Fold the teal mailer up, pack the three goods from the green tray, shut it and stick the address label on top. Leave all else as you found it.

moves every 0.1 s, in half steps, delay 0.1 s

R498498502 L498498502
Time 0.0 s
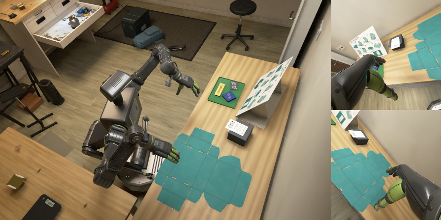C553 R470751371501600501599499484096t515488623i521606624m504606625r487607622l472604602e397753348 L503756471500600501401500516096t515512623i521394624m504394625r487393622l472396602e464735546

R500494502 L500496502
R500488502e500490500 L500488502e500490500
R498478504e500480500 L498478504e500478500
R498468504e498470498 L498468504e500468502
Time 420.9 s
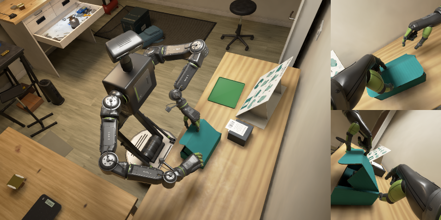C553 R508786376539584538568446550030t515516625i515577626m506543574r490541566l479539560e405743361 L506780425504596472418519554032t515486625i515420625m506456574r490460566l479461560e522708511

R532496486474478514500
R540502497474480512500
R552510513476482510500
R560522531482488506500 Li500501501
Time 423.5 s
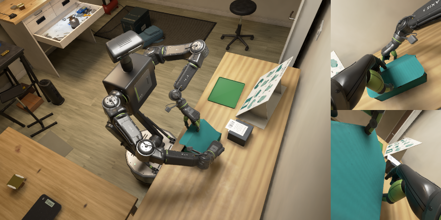C553 R536805401517595525558470575030t515516625i515577626m506543574r490541566l479539560e445746376 L507781425508595470419523554032t515486625i515421625m506456574r490460566l479461560e522709511

L508520498480500472500e514572488
L520524490e512564498
L530526482500500502500e508540506
L536522478510498516500t499498499
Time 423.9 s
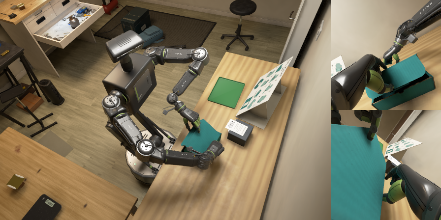C553 R536805401517595525558470575030t515516625i515577626m506543574r490541566l479539560e445746377 L510786423523589460425542551033t515487625i515422625m506456574r490460566l479461560e524722509

L530518482514500522500
Rt504501500 L512522494504500506500t500495499i500499500
L496524506492500488500t501493500m500500503
Rt505502499 L492518508490500488500t501492500m500500501e502538496
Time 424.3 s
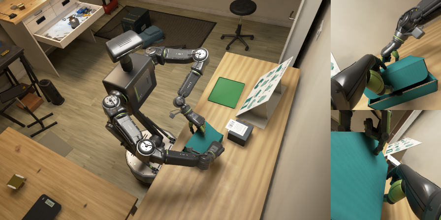C553 R536805400517595525558470575031t512515624i514577626m506543574r490541566l479539560e445746377 L514791421517592465422534553036t514491624i515422625m506456574r490460565l479461560e525725510

Rt506502499i501500499 L496506504494500494500t501491500
Lt501491500m500500499r500500502
Rt506501500 Lt501490500
Rt505501501i500501500 Lr499501503
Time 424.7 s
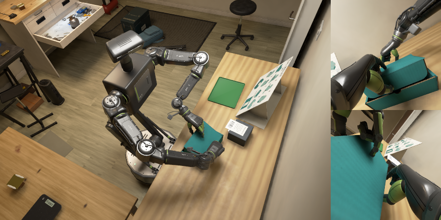C553 R536805400517595525558470576029t514516623i515577625m506543574r490541566l479539560e445746377 L513792421520590462424539552035t514489624i515421625m506456575r490460565l479461560e525727510

Rt505501501 Lt501490499
Rt505501501
Rt506501501i500501501
L502506504496506498500t501491499
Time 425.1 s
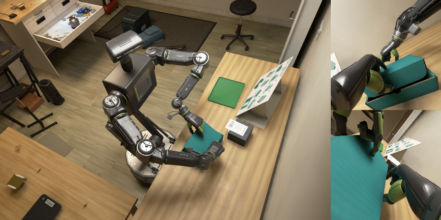C553 R536805400517595525558470576030t514516624i515578625m506543574r490541566l479539560e445746377 L513792421520590462424539552032t515486624i515421625m506457574r489460566l478461560e525727510

L502514506496510498500
Rt506501500 L498514508500508502500r501500502
Ri500499500 L492508512504504508500
L484506520502502512500t501493500
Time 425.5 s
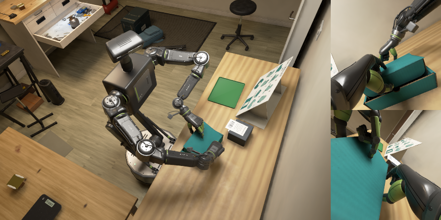C553 R536805400517595525558470576030t515516625i515578626m506543574r490541566l479539560e445746377 L513794422518590461427539556031t515484624i515421625m506457574r490460566l478461560e526728512

L474506526498504512500t501494500r500500501
Rt502501500 L472516526498504508500t501495500e504510512
Rt499500500 L476526522498502506500t501498500i501506500r500500499
R498496502500500500500t496500500 L484536514t500500499i501507500
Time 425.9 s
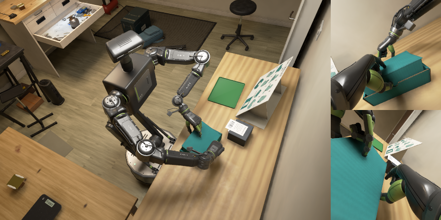C553 R536805401517595525558470575029t520517625i515578626m506543574r490541566l479539560e445746377 L508797426510591460425533557029t516480624i515416625m506457574r490460568l479461560e527731515

Rt496499500 L490538508t500502500i501508500
Rt497499500 L494528504t498503500i500508500r500500499
Lt498504500i500508499
Lt499504500i500507499
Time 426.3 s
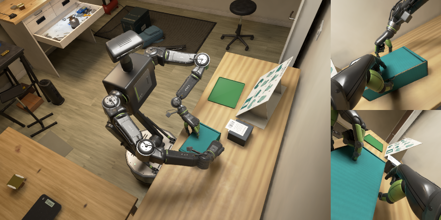C553 R536805401517595525558470575030t516516625i515578626m506543574r490541566l479539560e445746377 L506803428510591460425533557029t516481624i515419626m506457574r490460567l479461560e527735515

Rt499500500
R498492498t499506500i500493500 L496502504i500507500
R496464486498500502500t499504499i500495499 L496494504
R490436472496502504500t501517497i502483497m500500498r500500498l500501498 L496484506i500507500
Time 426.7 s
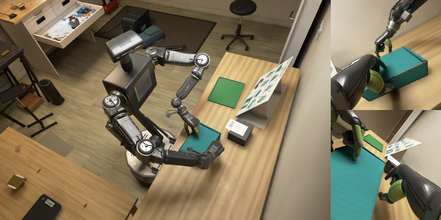C553 R535804400517595525558470576025t515519625i515574626m506543574r490541566l479539560e445745377 L506802428510591460425533557031t515485624i515420625m506457574r490460566l479461560e527735515

R468432466490502506500t500504500i500494500m500500501r500499500l500501500 L496478504e502482500
R444444465486502510500t500501501r500500501l500500501 L496474502i500497500
R432454465484504512500t500499501i499501501r500500501 L494474502i500495500
R426462467482504514500t500502500i500496499m500501500 L496476504
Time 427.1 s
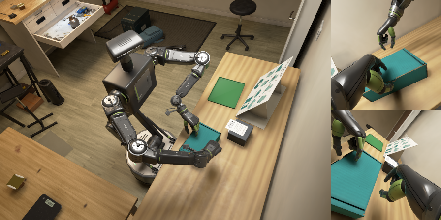C553 R527791392512598517561480576015t515525624i515567626m506543574r490540566l479539560e438735371 L506798428509591460425533558030t515485624i515424625m506457574r490460566l479461560e527732515

R426464469482502514500t502518495i503482494m500500498r500500498l500500498 L498474504
R428464469482502514500t500501500i500499500m500501500r500499500l500500499 L500474504e500480504
R426464469480504516500t500507499i500494499m500500499r500500499l500500499 L498476504e500476502
R430466471482504514500t499493502i498510503m500500501r500500501l500500501 L498478504
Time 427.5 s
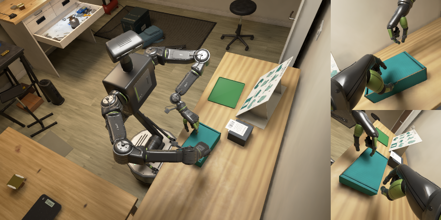C553 R508782383500600500565500576004t516532623i516559624m506544574r490540565l478539559e422721364 L505793428509591460425532557031t515485624i515421625m506457574r490460566l479461560e527727516

R458478483490502508500 L498484504
hold
R500498502
hold
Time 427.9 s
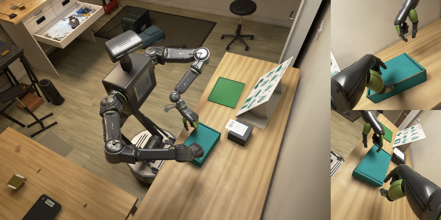C553 R503780380497600496566505575011t515529624i515565625m506544574r490540566l478539560e418718364 L505791428509591460425532557031t515485624i515421625m506457574r490460566l479461560e527726517

hold
hold
R498496504
R498496504
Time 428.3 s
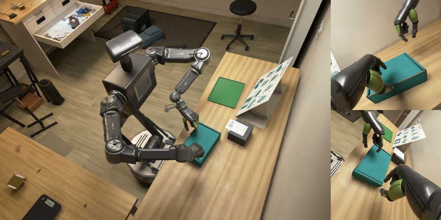C553 R503780380497600496566505575011t515528624i515565625m506544574r490540566l478539560e418718364 L505791428509591460425532557031t515485624i515421625m506457574r490460566l479461560e527726517

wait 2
Li500499500
Lt500503501i501495501m500500504
Lt500511502i503488502m499495523
Lt500520500i505479500m498472544
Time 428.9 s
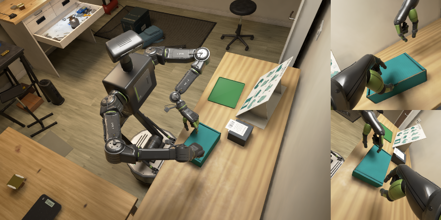C553 R503780380497600496566505575011t515528624i515565625m506544574r490540566l478539560e417718364 L505791428509591460425532557035t515487625i516418626m506457577r490460566l479461560e527726517

Lt500522498i506480498m499448543
Lt500516498i506486498m500445526
Lm502463507
Lt500503499m502484500
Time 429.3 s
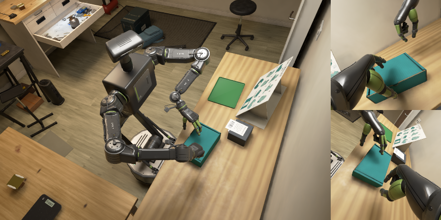C553 R503780380497600496566505575011t515528624i515565625m506544574r490540566l478539560e417718364 L505791428509591460425532557096t515511623i523395624m505399626r490460566l479461560e527726517

hold
hold
L506496520496500492500t500487502i500507501m500508500
L512494536492498484500t500482501i500512500m500512500
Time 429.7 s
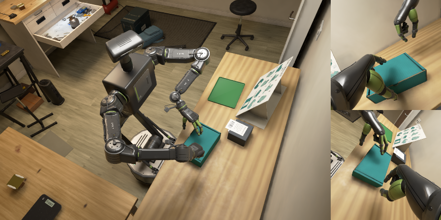C553 R503780380497600496566505575011t515528624i515565625m506544574r490540566l478539560e417718364 L505791429510591460425533557096t515512623i524396625m507394625r490460566l479461560e527726517

L513494542490498482500t500484501i500510500m500512500
L513494542492498482500t500488500i500505498m500512500e506506526
L513494542492498482500t500486500i500508499m500512500e504504524
L513494540492498482500t500486500i500511500m500512500e506506528
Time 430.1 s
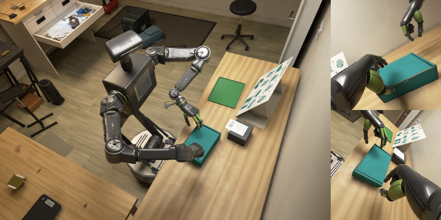C553 R503780380497600496566505575011t515528624i515565625m506544574r490540566l478539560e417718364 L509789437523586455430547554067t515492624i524409625m506411625r490460566l479461560e528728522

L513496542492498482500t500488500i500513500m500512500e504512528
L513496542490498482500t500492500i500512500m500512500e504512528
L513494542490498482500t500499500i500511500m500507500e504522536
Re504500502 L513494542492498482500t500498500i500505500m500505500e501536550
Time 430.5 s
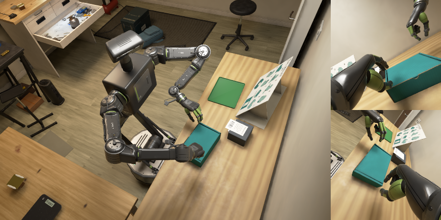C553 R503780380497600496566505575011t515528624i515565625m506544574r490540566l478539560e417718364 L513788446535579449437560549037t515478624i524425625m506426625r490460566l479461560e529730529

L513496542492498482500t500501500i500500499m500501500e499542554
L515496542492498482500t501491498i500503499m500505499r500500499l500500499e497538560
L515496540492500482500t500499500i500500501m500501500r500499500l501500500e491536560
L517498540490500482500t501491498i500505500m500504499r500499499l500500499e487534558
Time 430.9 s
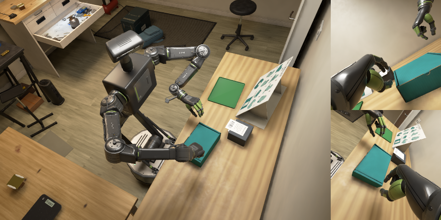C553 R503779380497600496566505575011t515528624i515565625m506544574r490540566l478539560e418718364 L517787456547569445447572545028t516473624i524429625m506431625r490460566l479461559e529740544

L519498538490498482500t499503501i500501501m500499501r499500500l500500501e485534558
L520498536492498482500i500501500e483532560
L526502534492498482500r500500501e481526554
L532506528490498482500t500502500e481524550
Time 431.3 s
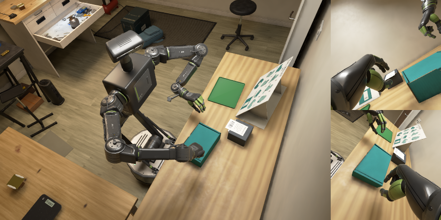C553 R503780380497600496566505575011t515528624i515565625m506544574r490540566l478539560e418718364 L521787462555560442455580540030t515475624i524430626m506430626r490460566l478461560e527745554

L540512515492500484500e481524538
L546518503494500488500e486524524
L548520491496498492500
R498498502 L544522481
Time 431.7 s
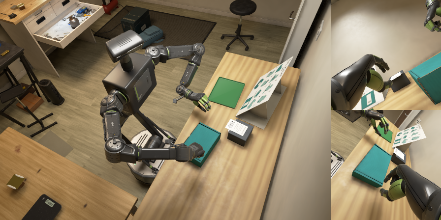C553 R503780380497600496566505575011t515528624i515565625m506544574r490540566l478539560e418718364 L531790464561550439464586535031t515476624i524430626m506430626r490459566l478461560e523750562

L540520475
L540520473
L540522475e508504468
L536520476e508502468
